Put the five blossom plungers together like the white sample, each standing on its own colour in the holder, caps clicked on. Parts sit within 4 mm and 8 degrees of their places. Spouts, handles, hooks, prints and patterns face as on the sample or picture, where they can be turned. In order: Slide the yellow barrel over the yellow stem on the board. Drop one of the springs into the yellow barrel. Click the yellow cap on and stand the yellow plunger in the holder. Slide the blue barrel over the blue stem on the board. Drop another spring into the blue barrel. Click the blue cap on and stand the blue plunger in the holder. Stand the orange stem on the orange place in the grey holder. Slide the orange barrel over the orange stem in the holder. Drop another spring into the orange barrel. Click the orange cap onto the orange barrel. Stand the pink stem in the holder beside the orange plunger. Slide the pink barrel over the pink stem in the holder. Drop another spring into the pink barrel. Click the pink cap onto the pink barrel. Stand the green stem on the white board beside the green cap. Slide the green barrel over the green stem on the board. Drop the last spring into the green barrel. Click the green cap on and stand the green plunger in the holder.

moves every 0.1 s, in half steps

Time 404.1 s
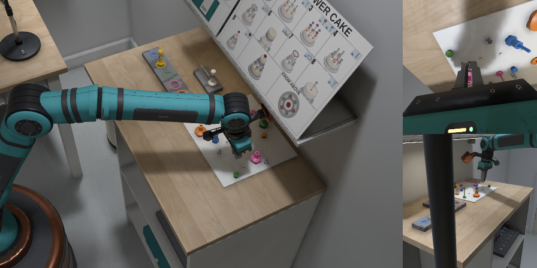C553 R539840494513599506456500590010

R428446595
R430452594
R437458584
R448468570
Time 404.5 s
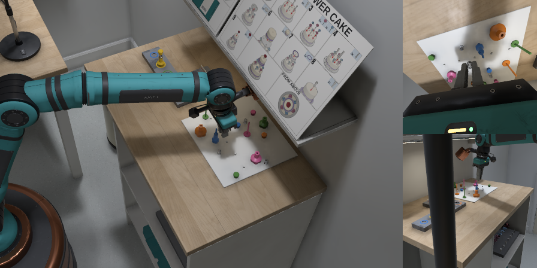C553 R529833508513599506456500590010

R463480548
R475488531
R486494517
hold
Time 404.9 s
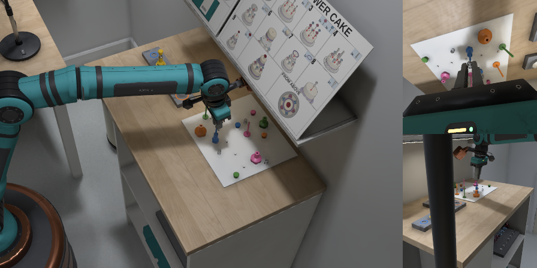C553 R525831513513599506456500590010

hold
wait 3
R497502500
R497506500
R497510500
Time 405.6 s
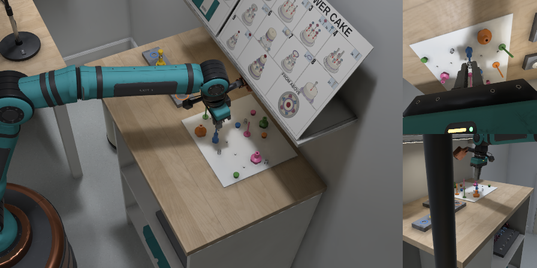C553 R525832514512599506456500590010

R496512501
R496512501
R496512501
R497512500
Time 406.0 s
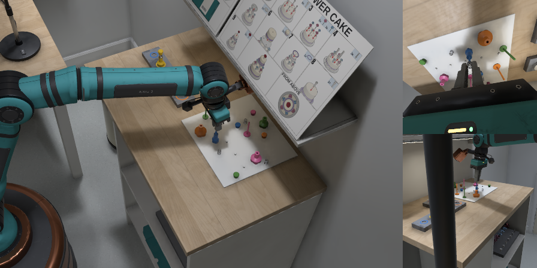C553 R525835514512599506456500590010

R497512500
R497512500
R497512500
R497512500
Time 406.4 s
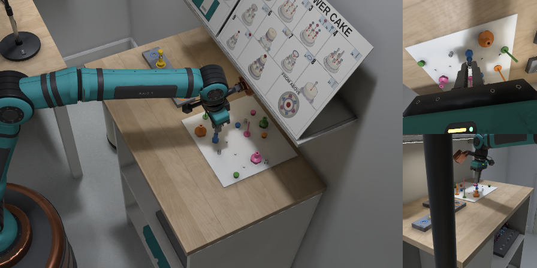C553 R525837514512599506456500590010

R497514500
R497512500
R499512501
R499512501
